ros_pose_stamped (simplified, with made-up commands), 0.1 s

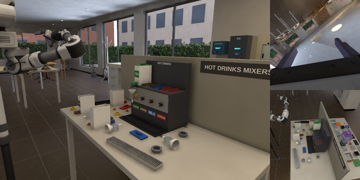R 456 312 1339, -43 90 -5, -84 -37 40, 110. Base. Camera 118 -1249 1246, 61 77 -21, 79 -62 0
pose: {position: {x: 0.4560, y: 0.3117, z: 1.3388}, orientation: {x: -0.519, y: 0.506, z: 0.645, w: 0.240}}
gripper: {position: 0.1100}
base: {forward: 0.0000, left: 0.0000, turn_left: 0.000}

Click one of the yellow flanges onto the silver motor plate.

pose: {position: {x: 0.5098, y: 0.3185, z: 1.3604}, orientation: {x: -0.295, y: 0.581, z: 0.732, w: 0.197}}
